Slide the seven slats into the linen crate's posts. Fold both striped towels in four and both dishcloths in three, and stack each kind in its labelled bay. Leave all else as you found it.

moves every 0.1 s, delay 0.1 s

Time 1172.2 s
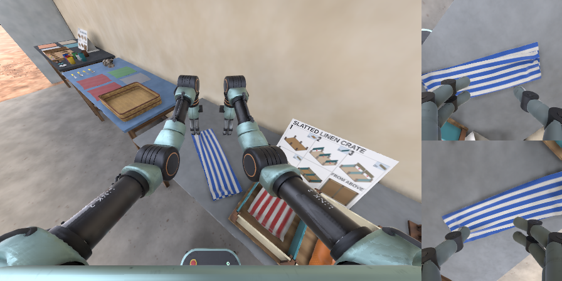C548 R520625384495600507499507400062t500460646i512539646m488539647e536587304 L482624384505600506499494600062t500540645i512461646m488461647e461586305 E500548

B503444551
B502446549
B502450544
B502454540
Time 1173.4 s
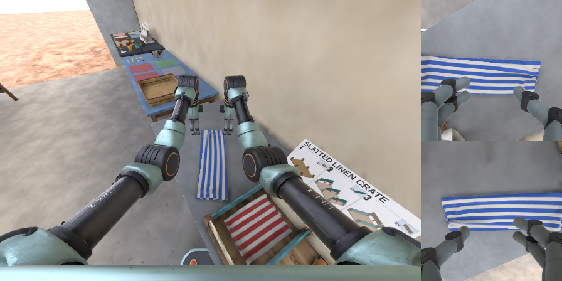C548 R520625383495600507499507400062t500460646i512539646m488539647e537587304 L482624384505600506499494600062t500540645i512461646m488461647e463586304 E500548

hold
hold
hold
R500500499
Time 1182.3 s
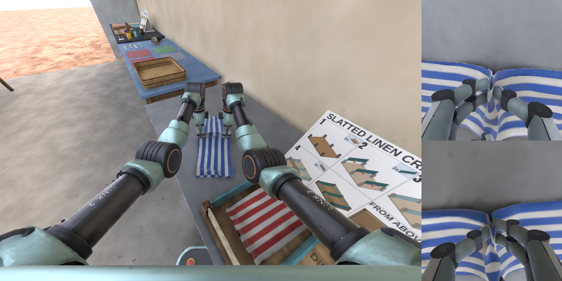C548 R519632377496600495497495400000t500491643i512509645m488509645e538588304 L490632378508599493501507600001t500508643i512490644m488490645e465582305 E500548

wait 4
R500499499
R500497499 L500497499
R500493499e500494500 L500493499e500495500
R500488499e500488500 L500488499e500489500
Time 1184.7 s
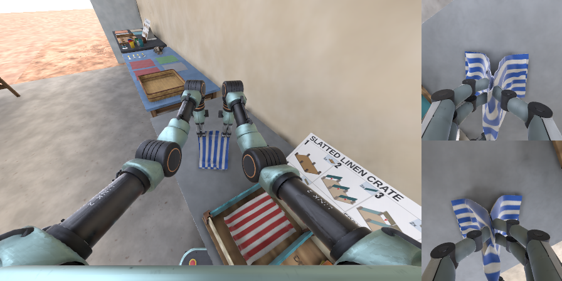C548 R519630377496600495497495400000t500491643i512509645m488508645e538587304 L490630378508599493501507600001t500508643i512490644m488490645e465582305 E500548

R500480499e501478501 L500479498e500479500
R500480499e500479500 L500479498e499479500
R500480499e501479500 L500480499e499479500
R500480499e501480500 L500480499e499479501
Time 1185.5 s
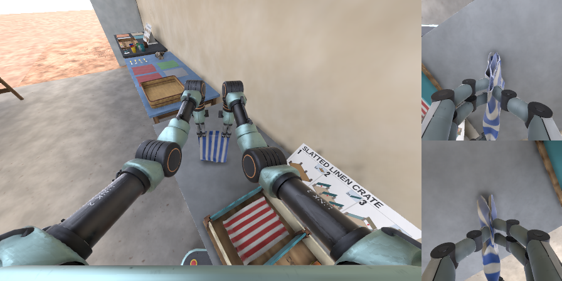C548 R519630377496600495497495400000t500491643i512509645m488508645e538587304 L490630378508599493501507600001t500508643i512490644m488490645e465582305 E500548

R500479499e501479501 L500480499e499479500
R501480499e501480501 L500480499e499479501
R500480499e501480500 L499480499e499480500
R500480499e500479500 L499480498e499480500
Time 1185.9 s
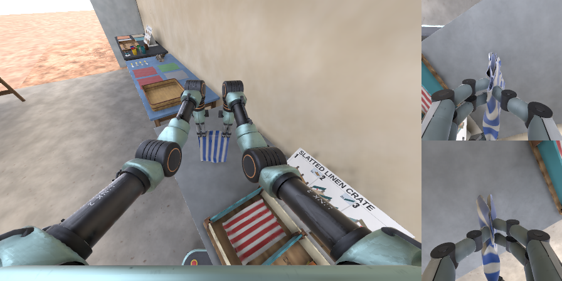C548 R519630377496600495497495400000t500491643i512509645m488508645e538587304 L490630378508599493501507600001t500508643i512490644m488490645e465582305 E500548

R500479498e500479500 L499479498e499479500
R500479498e500478500 L500478498e500478500
R500479498e500478500 L500479499e500478501
R500479499e501478501 L500479499e499478501
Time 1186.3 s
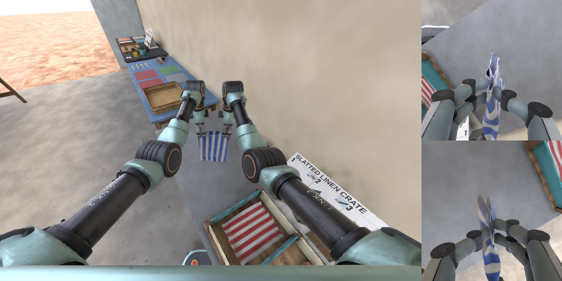C548 R519630377496600495498495400000t500491643i512509645m488508645e538588304 L490630378508599493501507600001t500508643i512490644m488490645e465582305 E500548

R500478499e501478501 L500478499e499478501
R500481499e501480500 L500481498e499480500
R500485498e501481500 L500485498e499481500
R501489498e501485500 L500489498e499484500
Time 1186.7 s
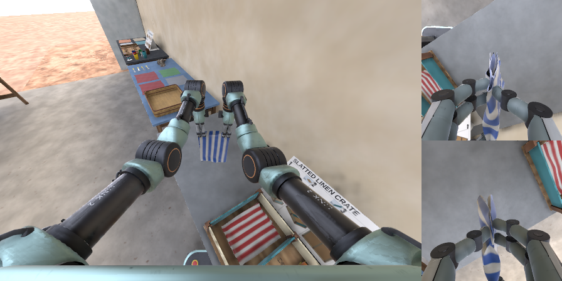C548 R519630377496600495497495400000t500491643i512509645m488508645e538587304 L490630378508599493501507600001t500508643i512490644m488490645e465582305 E500548

R501493499e501491500 L500493499e499490500
R500497499
hold
L499498499
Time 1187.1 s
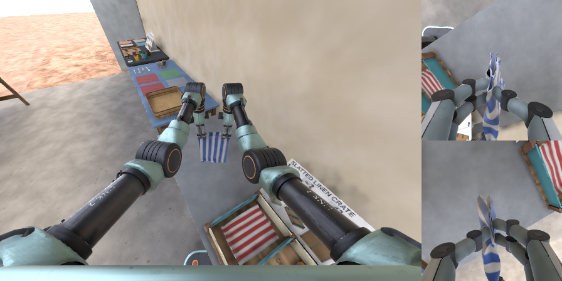C548 R519632377496600495497495400000t500491643i512509645m488508645e538588303 L490632378508599493501507600001t500508643i512490644m488490645e465582305 E500548

hold
hold
hold
hold
hold
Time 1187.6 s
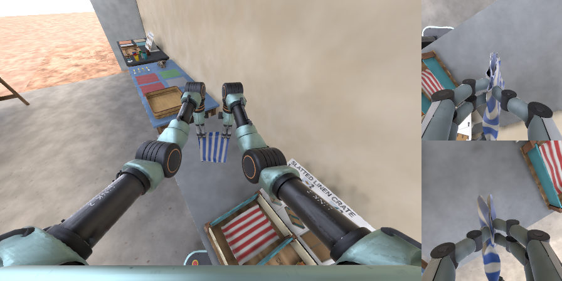C548 R519631377496600495497495400000t500491643i512509645m488508645e538588303 L490632378508599493501507600001t500508643i512489644m488490645e465582305 E500548

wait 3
B498502496
B494507487
B489513477
B484518468
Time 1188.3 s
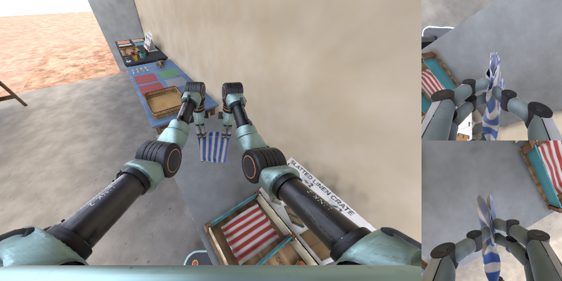C548 R519632377495600495498495400000t500491643i512509645m488508645e537588303 L490632378508599493501507600001t500508643i512489644m488490645e465582304 E500548

B480524460
B477529451
B474533444
B471537437
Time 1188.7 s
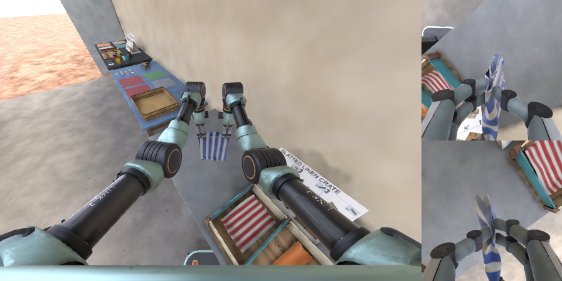C548 R519631377495600495498495400000t500491643i512509645m488508645e537588303 L490631378508599493501507600001t500508643i512489644m488490645e465582305 E500548

B469540431
B467543425
B466545423
B464548419
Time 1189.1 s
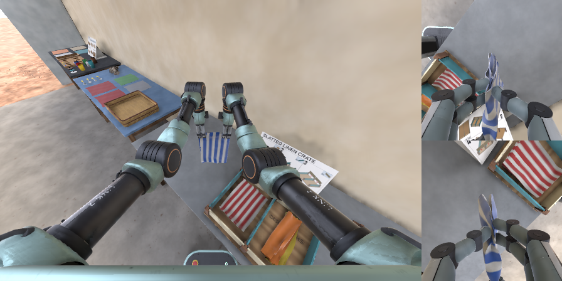C548 R519631377495600495498495400000t500491643i512509645m488508645e538588303 L490632378508599493501507600001t500508643i512489644m488490645e465582305 E500548

B463549418
B462550416
B462550415
B464549418
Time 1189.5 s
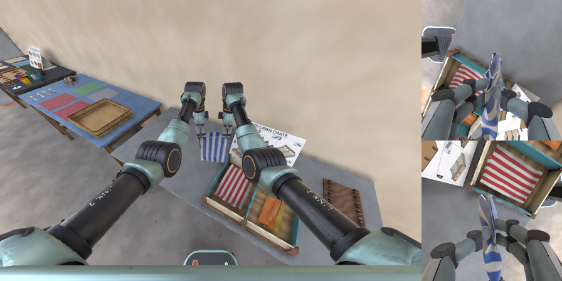C548 R519631377495600495498495400000t500491643i512509645m488508645e538588303 L490632378508599493501507600001t500508643i512489645m488491645e465582305 E500548

B465547420
B466544424
B467542428
B471538436
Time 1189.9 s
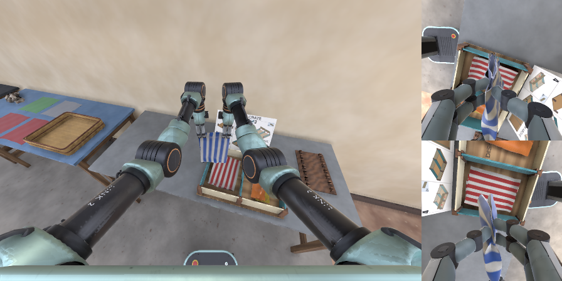C548 R519632377495600495497495400000t500491643i512509645m488508645e538588303 L490632378508599493501507600001t500508643i512489645m488490645e465582305 E500548

B474534442
B477529450
B480525456
B484520465
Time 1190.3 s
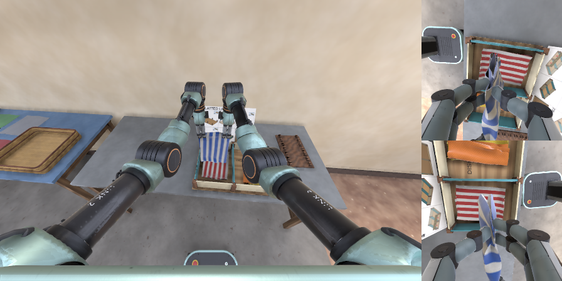C548 R519631377496600495498495400000t500491643i512509645m488508645e538588304 L490631378508599493501507600001t500508643i512489645m488490645e465582306 E500548

B488514475
B492508484
hold
hold
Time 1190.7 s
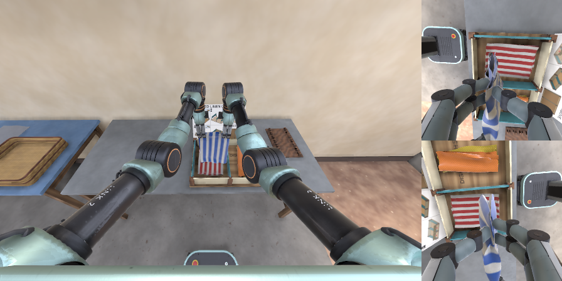C548 R519631377496600495498495400000t500491643i512509645m488508645e538588304 L490631378508599493501507600001t500508643i512489645m488490645e465582306 E500548

hold
B500500500
hold
hold
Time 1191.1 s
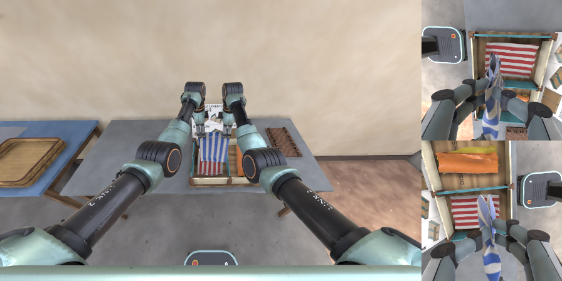C548 R519632377495600495498495400000t500492643i512509645m488508645e538588303 L490632378508599493501507600001t500508643i512489645m488490645e465582305 E500548

hold
hold
hold
hold
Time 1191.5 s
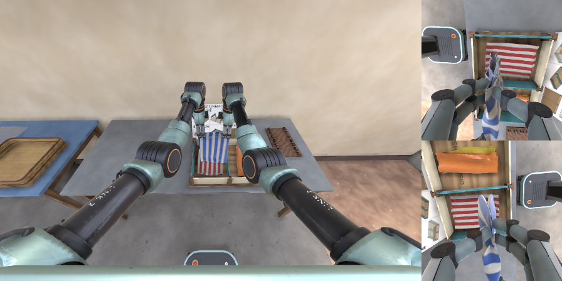C548 R519631377496600495498495400000t500492643i512509645m488508645e538588304 L490632378508599493501507600001t500508643i512489645m488490645e465582305 E500548

hold
hold
hold
hold
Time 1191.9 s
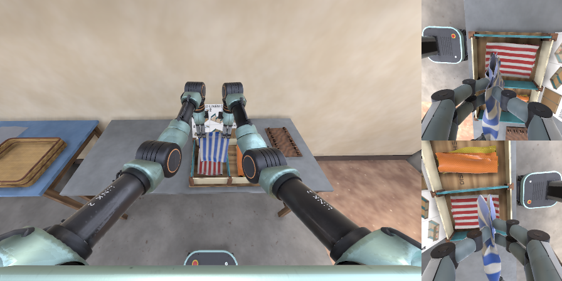C548 R519631377496600495498495400000t500492643i512509645m488508645e538588303 L490631378508599493501507600001t500508643i512489645m488490645e465582305 E500548

hold
hold
hold
hold
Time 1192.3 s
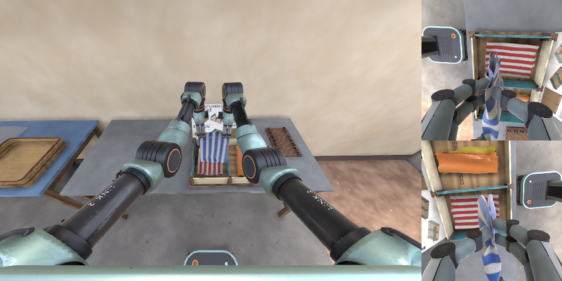C548 R519631377496600495498495400000t500492643i512509645m488508645e538588303 L490632378508599493501507600001t500508643i512489645m488490645e465582305 E500548

hold
hold
hold
hold
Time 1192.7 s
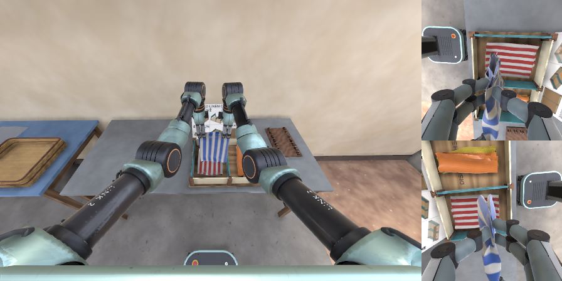C548 R519631377496600495498495400000t500492643i512509645m488508645e538588303 L490632378508599493501507600001t500508643i512489645m488490645e465582305 E500548

hold
hold
hold
hold
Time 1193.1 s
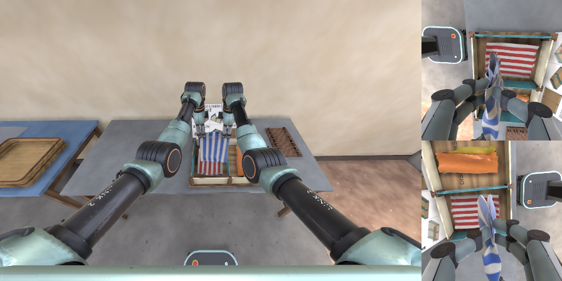C548 R519631377496600495498495400000t500492643i512509645m488508645e538588303 L490632378508599493501507600001t500508643i512489645m488490645e465582305 E500548

hold
hold
hold
hold
hold
